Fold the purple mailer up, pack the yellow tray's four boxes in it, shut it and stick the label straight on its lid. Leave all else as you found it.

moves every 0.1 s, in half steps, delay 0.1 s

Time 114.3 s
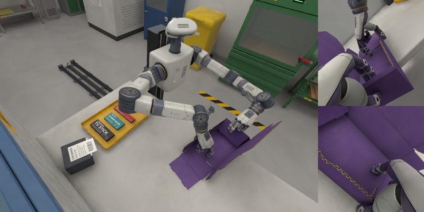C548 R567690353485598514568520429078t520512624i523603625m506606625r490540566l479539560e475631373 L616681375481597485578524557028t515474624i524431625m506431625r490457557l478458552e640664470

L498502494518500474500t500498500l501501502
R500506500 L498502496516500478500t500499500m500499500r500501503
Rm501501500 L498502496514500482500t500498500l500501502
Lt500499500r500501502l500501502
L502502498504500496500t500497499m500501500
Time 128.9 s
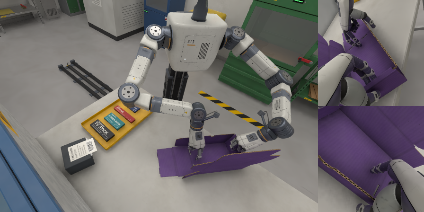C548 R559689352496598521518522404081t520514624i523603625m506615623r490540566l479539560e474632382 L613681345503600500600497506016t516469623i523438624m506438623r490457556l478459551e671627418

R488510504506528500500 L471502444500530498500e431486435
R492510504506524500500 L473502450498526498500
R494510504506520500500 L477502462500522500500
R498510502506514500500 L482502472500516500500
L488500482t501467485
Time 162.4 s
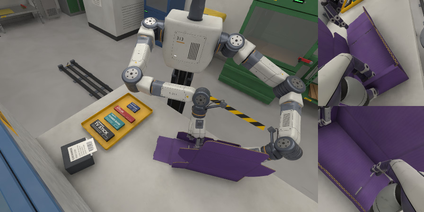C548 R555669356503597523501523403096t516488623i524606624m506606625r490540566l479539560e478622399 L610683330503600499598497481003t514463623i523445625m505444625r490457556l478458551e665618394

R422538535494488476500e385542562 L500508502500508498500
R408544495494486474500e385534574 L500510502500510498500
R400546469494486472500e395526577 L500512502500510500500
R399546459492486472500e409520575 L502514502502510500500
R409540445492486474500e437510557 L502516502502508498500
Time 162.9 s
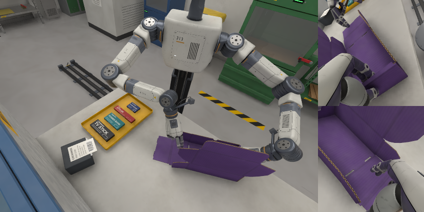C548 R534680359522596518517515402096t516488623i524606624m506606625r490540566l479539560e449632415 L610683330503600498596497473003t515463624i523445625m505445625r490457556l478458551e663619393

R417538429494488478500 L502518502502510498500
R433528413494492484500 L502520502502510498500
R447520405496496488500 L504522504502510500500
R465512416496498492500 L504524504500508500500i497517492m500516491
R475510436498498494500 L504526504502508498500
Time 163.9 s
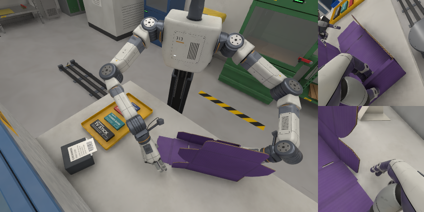C548 R513688333538591516528505404096t516488623i524606624m506606625r490540566l479539560e446634419 L610683330503600498593497463003t516463623i523444625m506447624r490457556l478458551e661620391

hold
R504502496
R504502494
hold
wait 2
R526506494
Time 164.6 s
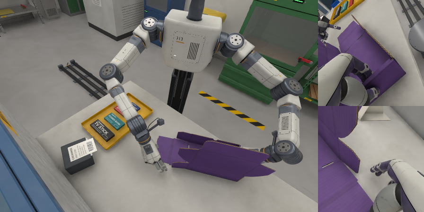C548 R513688333538591516527505404096t516488623i524606624m506606625r490540566l479539560e447634419 L610683330503600498593497463003t516463623i523444625m506447624r490457556l478458551e661620391

R550510491
R562512493
R556510499e524500484
R536506516
R514502530
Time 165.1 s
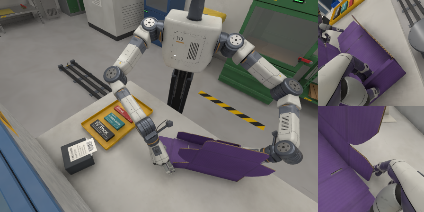C548 R524690332538591516528505404096t516488623i524606624m506606625r490540566l479539560e452635415 L610683330502600498593497463003t516463623i523444625m506447624r490457556l478458551e661620391

R509504538500500500500
R513504538
R516502536
R520502534
R530502532
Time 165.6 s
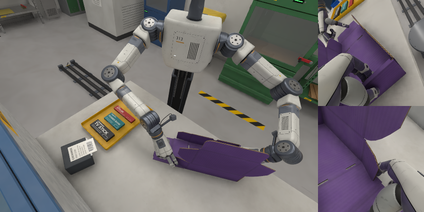C548 R528690342538591515527504404096t516488623i524607624m506606625r490540566l479539560e448636419 L610683330503600498593497463003t516463623i523444625m506447624r490457556l478458551e661620391

R540502527
R550502517
R556500507i501497501
R550498497500502500500
R534496490498508500500
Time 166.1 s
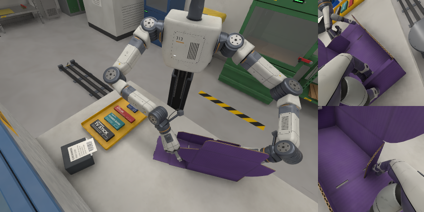C548 R537690348538591515527505404096t516488623i523607624m506606625r490540566l479539560e451639419 L610683330503600498593497463003t516463623i523444625m506447624r490457556l478458551e661620391

R502496496496518500500i501499500e498506506
R472498506494528500500i501499500
R456500513494532500500i501499500
R456500515494532500500i500497501
R456500513494534500500i500501500
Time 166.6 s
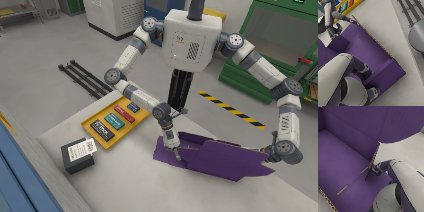C548 R537689349540592504509501400096t516488623i524603625m506606625r490540566l479539560e450643422 L610683330503600498593497463003t516463623i523444625m506447624r490457556l478458551e661620391

R456502513494534500500i500503500
R460500513494534500500i500504499
R464502514494534500500
R476504518496532500500e500522526
R492506522498530502500e510522518
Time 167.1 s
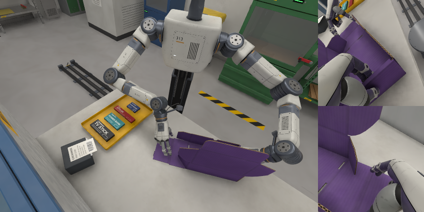C548 R525688353539591486477495403096t516488623i524605624m506606625r490540566l479539560e446650434 L610683330502600498593497463003t516463623i523444625m506447624r490457556l478458551e661620391

R502508526500532502500e520528514
R506510526500532500500
R506508526500530500500
R504506524502528500500
R504506514502518500500
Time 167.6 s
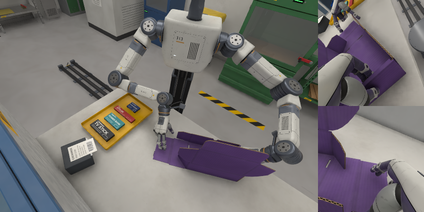C548 R524689360533591474451493413096t516488623i524606624m506606625r490540566l479539560e451657438 L610683330503600498593497463003t516463623i523444625m506447624r490457556l478458551e661620391

hold
hold
hold
R520502498500508502500
R538504495500516502500
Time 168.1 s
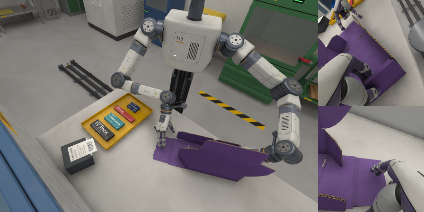C548 R525690362531591472444494418096t516488623i524606624m506606625r490540566l479539560e453659439 L610683330503600498593497463003t516463623i523444625m506447624r490457556l478458551e661620391

R548504487500516500500e558514473
R544504477502512500500
R520502466
R497500460
R489500456
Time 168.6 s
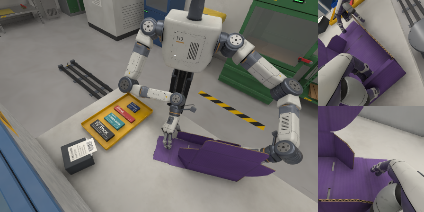C548 R533690359528591469435494424096t516488623i524606624m506606625r490540566l479539560e465662433 L610683330502600498593497463003t516463623i523444625m506447624r490457556l478458551e661620391

R493502456
R499502458t499500500
R505500456500498500500e510486476
R515496454500494502500
R523494458502490504500
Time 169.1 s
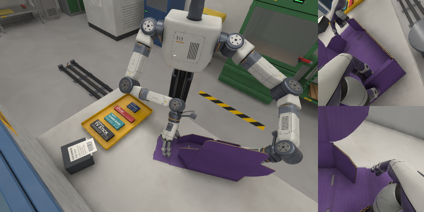C548 R532690348528591470436494424096t514487622i524606624m506606625r490540566l479539560e467659428 L610683330503600498593497463003t516463623i523444625m506447624r490457556l478458551e661620391

R526490472506486510500t502502501
R522490488510482514500
R522492494512478516500t504502501
R520492494512478518500
R522492494512478518500
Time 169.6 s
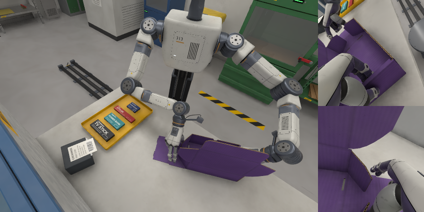C548 R537688342522595479448493415096t513488623i524606624m506606625r490540566l479539560e471654420 L610683330503600498593497463003t516463623i523444625m506447624r490457556l478458551e661620391

R522492496512478518500t503500500
R522492496512480518500t503500500
R524492494512480518500e520468468
R522492494514480520500t502499500
R524492494512480518500t503499500
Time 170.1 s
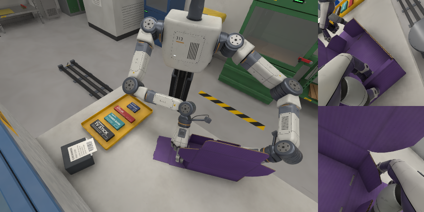C548 R542685342509599493467496406096t516489623i524606624m506606625r490540566l479539560e475647413 L610683330503600498593497463003t516463623i523444625m506447624r490457556l478458551e661620391

R538496489508486512500t501499500
R554500485504492506500e546476475
R562500485e548466471
R564500485e548464471
R560500485e546466475
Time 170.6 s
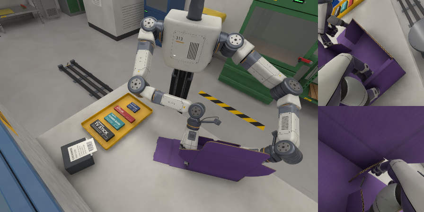C548 R551684340500600500477500403096t513489623i521604625m506606625r490540566l479539560e485640406 L610683330503600498593496463003t516464623i523444625m506447624r490457556l478458551e661620391

R552502485t505497499i503503499e542468479 L502524504
R532502490t503496499i501501500e526478488
Rt502497499i499500500m502503499
Ri499499500
hold
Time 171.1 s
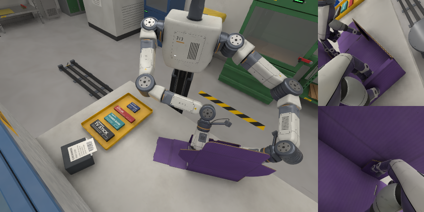C548 R561684338500600499477499403096t517488623i524606624m505605626r490540566l479539560e493634402 L610683330503600498593497463003t516464623i523444625m506447624r490457556l478458551e661620391

Rt500498499
Rm501504499
Rt499498499
hold
Rt498499499m501505499
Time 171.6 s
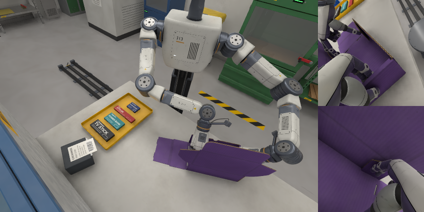C548 R561684339500600499477499403096t517487623i524606624m506605625r490540566l479539560e493634402 L610683330503600498593497463003t516464623i523444625m506447624r490457556l478458551e661620391

hold
hold
R502502494
Rt499500500m501505499
R492502496t500513502i500486502m500492500
R468502502t500516502i500483502m500489500
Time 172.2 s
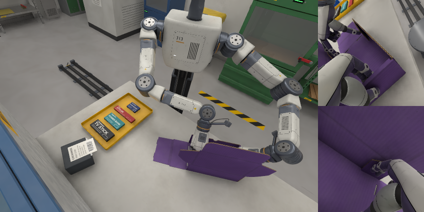C548 R561684338500600499477499403096t515488622i524605624m506606626r490540566l479539560e493634402 L610683330503600498593497463003t516464623i523444625m506447624r490457556l478458551e661620391

R440502507502498500500m500489500e436500505
R424504511i500490500m500489500e418494507
R416502513502496500500i500490500m500488500e412494513
R412502515500490500500t500502498m500488500e406496521
R418500515500478500500t500510500i500496500m500495500
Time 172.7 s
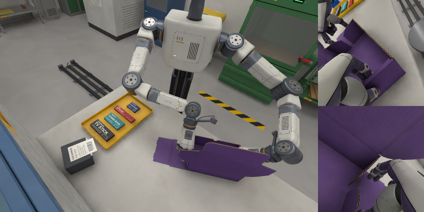C548 R543684342500600500480500402065t515504625i524582626m507586626r490540566l479539560e476634404 L610683330503600498593497463003t516464623i523444625m506447624r490457556l478458551e661620391

R434500513500460500500t500510500i500498500m500495500
R450498511500444500500t500512500i499493499m500494499r500500499l500500499
R460496511500438500500t500500499i500499500m500497500r499500500l500499500
R462496511498436500500t500500499i500501500r499500500e426466531
R460496511498436498500t500498500r500500501e432460529
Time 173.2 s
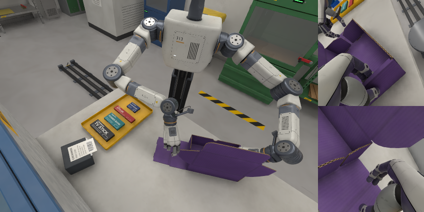C548 R529683345500600499518499402046t515516624i523576625m507578625r490540566l479539559e452630412 L610683330503600498593497463003t516464623i523444625m506447624r490457556l478458551e661620391

R458496511500436498500
R460498513500436500500l501500500
R460498511496440496500 L504524504502502500500
R460502509490448486500 L506524504504502504500
R460506509484458476500 L508524502504500508500
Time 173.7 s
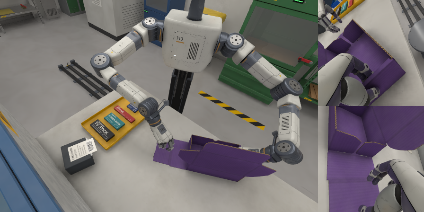C548 R518682349502600497569496428050t515514624i524579626m507579626r490540567l479539560e438620419 L610683330502600498593497462003t516464623i523444625m506447624r490457556l478458551e661620391

R466512506478472466500 L508524502504500510500
R470516504471486458500e475582580 L510524502504500510500
R472522502471492454500e495608590 L510524502504500510500
R470524502471492454500 L512524502504500510500
R474520500473494460500 L512524502504502510500
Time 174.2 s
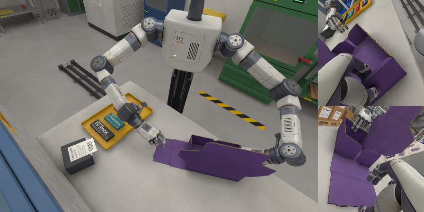C548 R509684351539589477575455452050t515514624i524579626m507579626r490540567l479539560e430635438 L611683330492600500592508463003t517462623i523443625m506446625r490457556l478458551e661621391

R480520502476494464500 L514524502506502510500
R490514500484496476500 L512524502504500508500
hold
hold
R504502498
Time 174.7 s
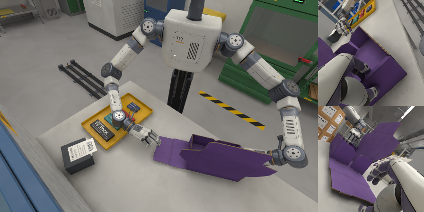C548 R506686351558574466564433463050t515514624i524579626m507579626r490540567l479539560e437653450 L611683330484599501591515462003t517461622i523442625m506445625r490457556l478458551e660623392

hold
hold
L510524502504500502500
L512524502504500506500
L512524502504500508500
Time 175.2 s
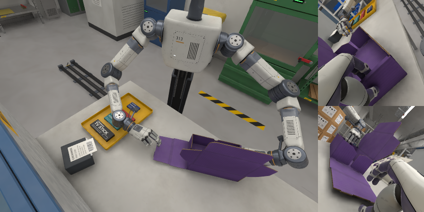C548 R506686352558574466564433463050t515514624i524579626m507579626r490540567l479539560e438653450 L612683330482598502591517463003t517461622i523442625m506445625r490457556l478458551e660623391

L510524502504500506500
hold
L506524504502502500500
hold
hold
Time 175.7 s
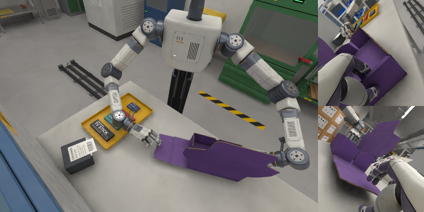C548 R506686352558574466564433463050t515514624i524579626m507579626r490540567l479539560e438653450 L612683330477597503590522462003t517461622i523442625m506445625r490457556l478458551e660624391

R528500492498500498500 Lt503467483i497521491m499518490
R552496487498500494500
R554484487496500490500
R542468489492500486500e518514496
R532450494492500486500e506504498
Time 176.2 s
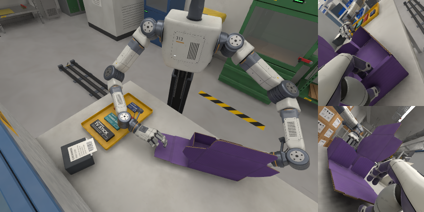C548 R515684350562570464561429465050t515514624i524579626m507579626r490540567l479539560e441656448 L612683329477597503590522463003t518462623i529443626m507445625r490457556l478458551e660624391

R526438494494500490500e498496496
R532434492496500492500e496490488 L502524506502502492500
R544440489t500501500 L498524506500502484500
R558452487498500496500 L494524506498502480500t502465482i491518492
R566462483496500494500 L492524506498502480500
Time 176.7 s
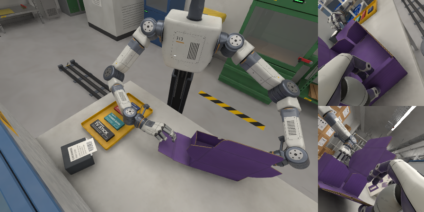C548 R524668348567564461555423468051t515514624i524579626m507579626r490540567l479539560e442654445 L613683329484599502592516463003t518463623i529444625m507447624r490457556l478458551e660623391

R572480483494500490500 L490524506498502482500
R574494481494500488500t500502500e554528477 L488524506498502482500
R576506483492500484500t501503500e570540485 L488524504498500482500
R570508483492500484500t502505500r500500499 L492524504498500482500i495518492
R528506492498500494500t502508500 L496522502
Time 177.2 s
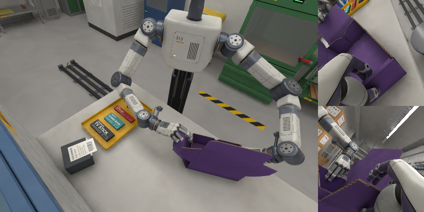C548 R541663345572555458548417473055t514509624i524579626m507579626r490540567l479539560e453659439 L611683330498600499593501463003t517464624i525444625m507447624r490457556l478458551e661621391

R476500500504502506500t503510500l500501499
R432500509508502512500t503510500 L500522502502500498500
R410502513508500514500t503510500e424458521
R402510515508500514500t502509500r500499500e428460527
R406516515508500512500t501503500e442468533
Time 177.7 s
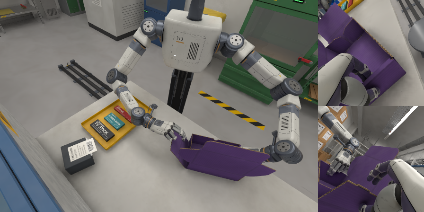C548 R530664347568561460553421470047t516518625i524579626m507579626r490540566l479540559e447656441 L610683330503600497593496463003t517464624i521445625m507447624r490457556l478458551e661620391

R422516513506498508500t499497500e458478531
R438514509506498506500t499495500
R466512502504500504500
R488506498
hold
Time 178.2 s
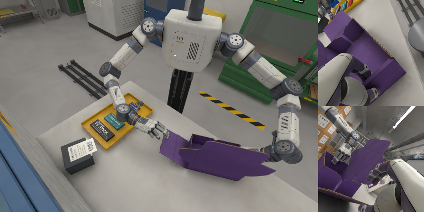C548 R514667350565567463557425466049t515515625i524579626m507579626r490540566l479540559e436650447 L610683330503600497593496463003t517464624i521445625m507447624r490457556l478458551e661620391

hold
R482512512 L500522500
R464526528
R456542533502502502500
R458552525502502504500
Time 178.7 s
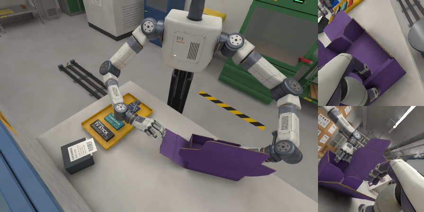C548 R509670354564567463558426466049t515515625i524579626m507579626r490540566l479540559e435651452 L610683330503600497593496463003t517464624i521445625m507447624r490457556l478458551e661620391

R464558514504500506500
R476558504504500506500e500504508
R502542496504500506500
R528522490
R544508485
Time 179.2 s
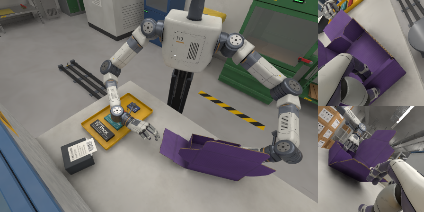C548 R504683358561571464561429464049t515515625i524579626m507579626r490540566l479540559e434653457 L610683330503600497593496463003t517464624i521445625m507447624r490457556l478458551e661620391

R550500485500500500500
R550484485498500498500
R552470485498500496500
R554464483498500496500
R554464483498500496500e506492472
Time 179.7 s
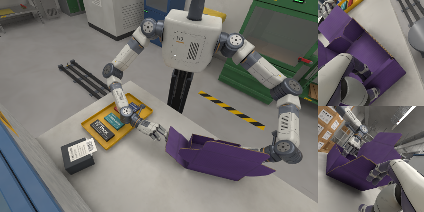C548 R517679355562569463560428465049t515515625i524579626m507579626r490540566l479540559e439655452 L610683330503600497593496463003t517464624i521445625m507447624r490457556l478458551e661620391

R552466485498500496500
R552468485
R554474485500500498500
R554482485
R554488483
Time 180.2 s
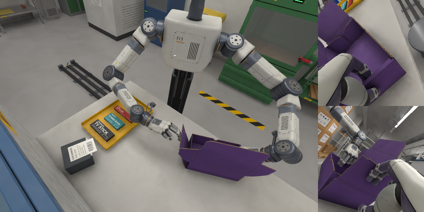C548 R531670351564567462558426466049t515515625i524579626m506579626r490540566l479540559e441653444 L610683330503600497593496463003t517464624i521445625m507447624r490457556l478458551e661620391

R550492483
R550494485e518490466
R546498485500496502500
R538500485502492504500
R528502486504488506500i501502500
